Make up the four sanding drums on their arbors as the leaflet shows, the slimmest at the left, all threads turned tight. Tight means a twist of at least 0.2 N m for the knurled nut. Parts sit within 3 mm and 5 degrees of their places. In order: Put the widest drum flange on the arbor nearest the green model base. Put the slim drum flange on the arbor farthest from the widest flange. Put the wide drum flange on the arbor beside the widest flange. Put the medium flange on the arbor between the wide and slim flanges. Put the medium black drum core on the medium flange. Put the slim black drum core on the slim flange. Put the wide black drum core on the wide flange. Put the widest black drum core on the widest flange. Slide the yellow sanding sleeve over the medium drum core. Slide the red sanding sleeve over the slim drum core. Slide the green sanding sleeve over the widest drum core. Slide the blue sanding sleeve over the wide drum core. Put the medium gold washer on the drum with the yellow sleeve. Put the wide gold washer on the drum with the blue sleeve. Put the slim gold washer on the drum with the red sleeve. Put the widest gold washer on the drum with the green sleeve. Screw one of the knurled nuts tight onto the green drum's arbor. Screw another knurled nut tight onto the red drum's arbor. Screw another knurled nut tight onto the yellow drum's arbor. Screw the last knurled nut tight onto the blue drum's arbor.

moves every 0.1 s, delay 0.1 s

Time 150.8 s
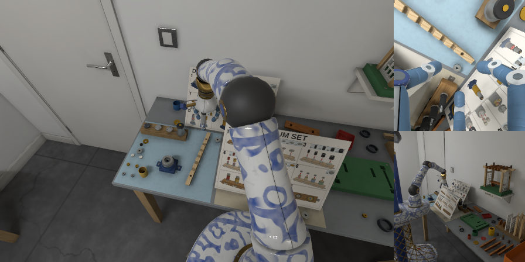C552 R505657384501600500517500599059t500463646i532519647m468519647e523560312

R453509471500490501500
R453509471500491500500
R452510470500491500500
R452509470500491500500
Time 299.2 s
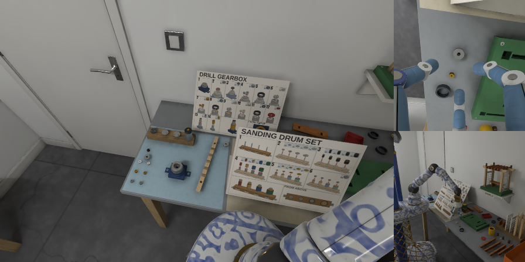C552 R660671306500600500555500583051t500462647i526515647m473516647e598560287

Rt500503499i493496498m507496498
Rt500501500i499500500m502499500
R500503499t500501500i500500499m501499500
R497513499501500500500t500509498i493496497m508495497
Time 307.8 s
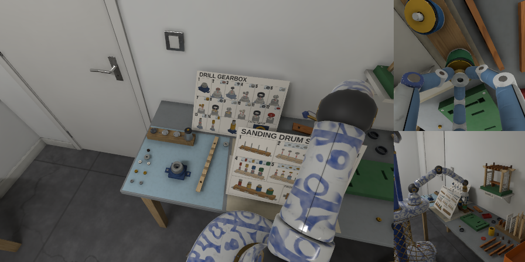C552 R627670370499600500600500509020t500483645i516509646m484509646e575572319

R498501500500561500500
R498501500500561500500
R498502500500561500500
R498502500500562500500
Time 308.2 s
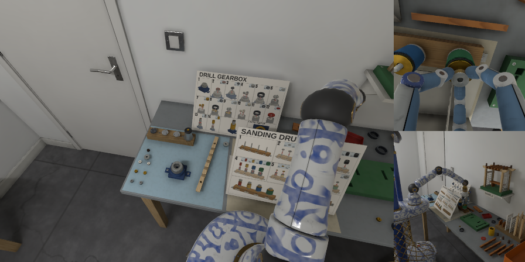C552 R628670370500600500570500429020t500483645i517509646m485510645e569575323

R498502500500561500500
R498502500500562501500
R498502500500562501500
R498502500500562500500i470487480m526485482
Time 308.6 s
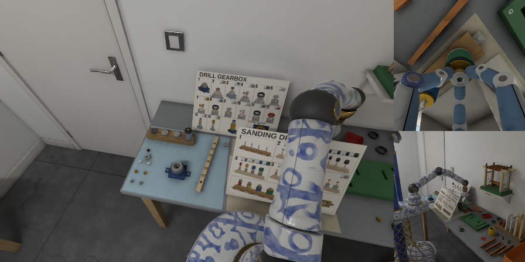C552 R628670370500600500489500401020t500482645i517508646m485509645e566578326

R499502500500558500500
R498502500500537500500
hold
hold
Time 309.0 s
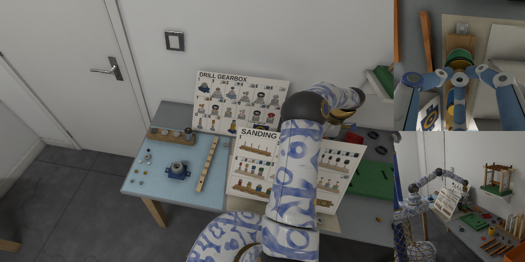C552 R628670370500600500438500421020t500482645i517509646m485509645e563580328

R498502500500500501500
hold
Rt501515493i477490487m520489488
Rt500505498i491497497m507496497
Rt500499500i501500500m499500500
Rt500499500i501501500m499501500
Rt500499500i501501500m499501500
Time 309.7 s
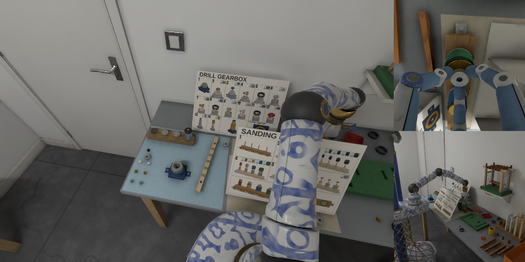C552 R628670370500600500438500421024t500480646i519509646m484510646e564581328

Rt500498500i501501500m498501500
Rt500497500i501502500m497502500
Rt500498499i501502499m498501500
hold
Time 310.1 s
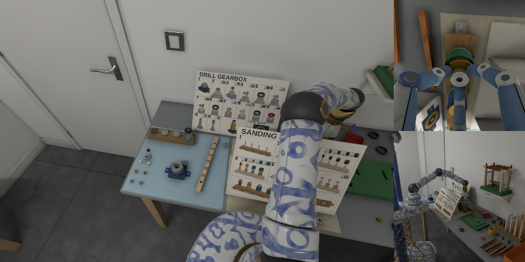C552 R628671370500600500438500421029t500477646i520511646m482511646e563581328

Rm499501500
R500499500500496500500t500499501i501501501m498501501
R501499499500476500500t500498501i501501501
R501499499500453500500m498501501e505495496
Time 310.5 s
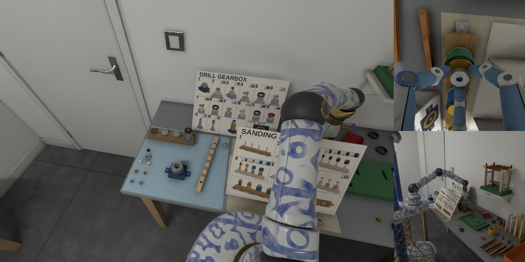C552 R628671370499600500450500413032t500476646i521512646m480512646e564580328

R502499499500442500500
R501499500500439500500
R500499500500439500500
R500499499500439499500m499500500
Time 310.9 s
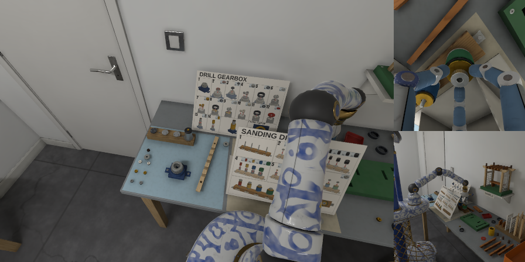C552 R628670370499600500534500406034t500475646i522512646m479512647e568577325

R500499499500439500500
R500499500500439500500
R501499500500439500500
R501499500500440500500
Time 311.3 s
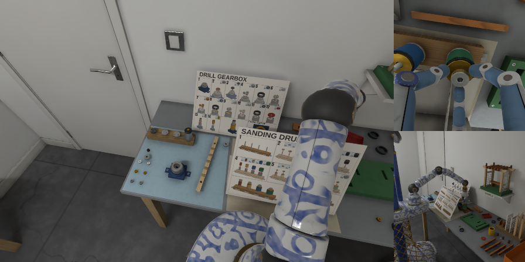C552 R628670369500600500594500467034t500475646i522512646m478512647e572573321

R500499500500439500500
R500499500500440500500
R500499500500440500500
R500500500499439500500
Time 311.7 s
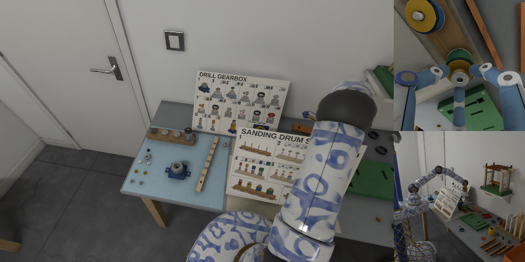C552 R628670370500600500585500552034t500475646i522512646m478512647e577570317

R501499500499438500500
R501499500500439500500
R500499500500439500500
R500499499500440500500
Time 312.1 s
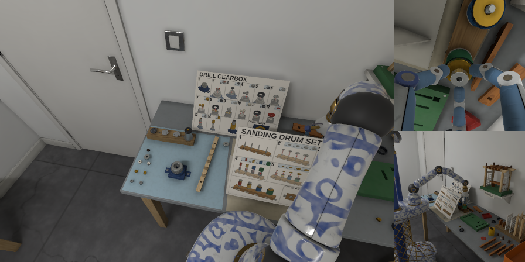C552 R628670370500600500512500599034t500475646i522512646m478512647e583569313

R500499500499440500500
R500500500499439500500
R500500500500439500500e510500493
R500500499500439500500
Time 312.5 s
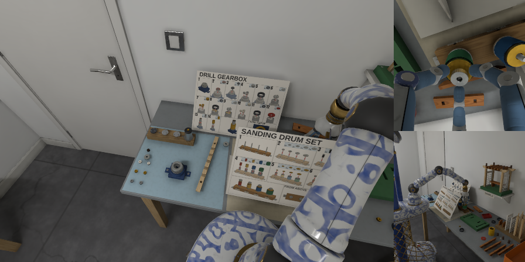C552 R628670370500600500431500572034t500475646i522512646m478512647e588569310

R500499499500439500500
R500499500500443500500
R500499500500464500500
R500500500
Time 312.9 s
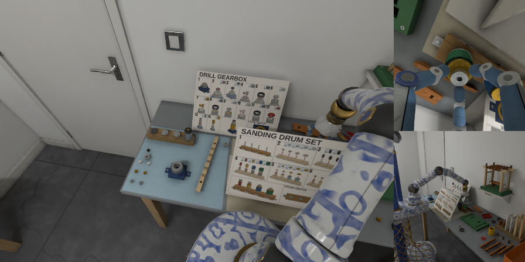C552 R628669370499600500400499505034t500475646i522512646m478512647e592570307

hold
hold
Rt500502500i498499500m503499500
Rt500504500i496498500m505498500
hold
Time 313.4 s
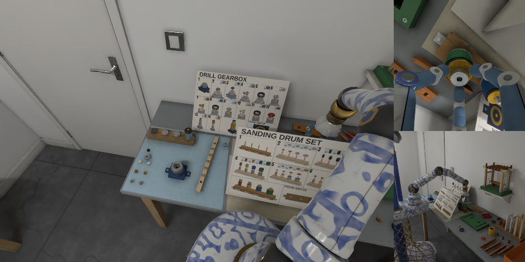C552 R628669370499600500400499504032t500476646i521512647m479512647e592570307

Rt500504500i496498500m504497500
Rt500504500i496498500m504497500
Rt500504501i496498500m500499500
Rt500503499i494497498m506496497
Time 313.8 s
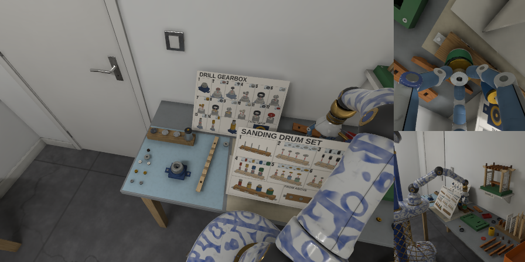C552 R628669370500600500400500504024t500480647i517510647m482510648e592570307

Rt500512494i484490491m518490490
Rt500516491i479488487m523487486
Ri480488487m521488487
R500499500500504500500
R500499500500524500500
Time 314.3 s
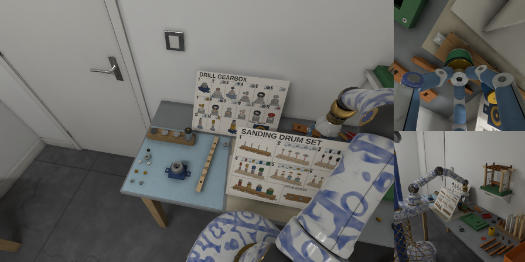C552 R628670370499600500400499505021t500482646i516509646m484510646e592570307

R500499500500547500500i481489488
R500499500500558500500t500515492i479489487m521486487
R500499500500561500500t500518490i476488484m523484484
R500499500500561500500t500520489i473487482m525482482
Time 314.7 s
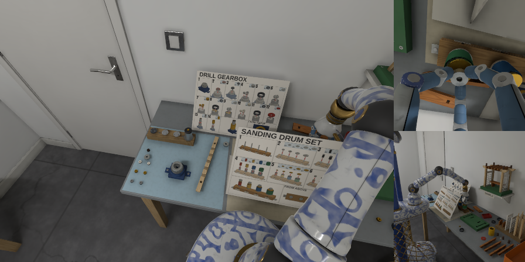C552 R628670370499600500425500566021t500482646i516508646m485511646e588569310

R500499500500561500500t500521488i472486481m526481481
R500499500500561500500
R500499499500560500500i472487481
R500499499500560500500
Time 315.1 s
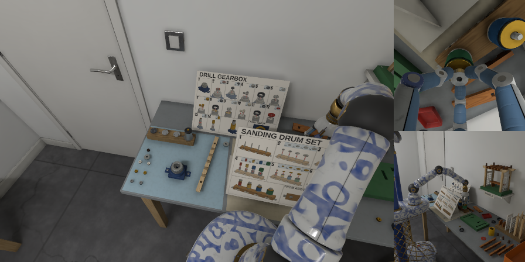C552 R628670370499600500504500600020t500482646i516508646m485510646e583570313

R500499500500561500500
R500499500500560500500
R500499499500561500500
R500499499500561500500
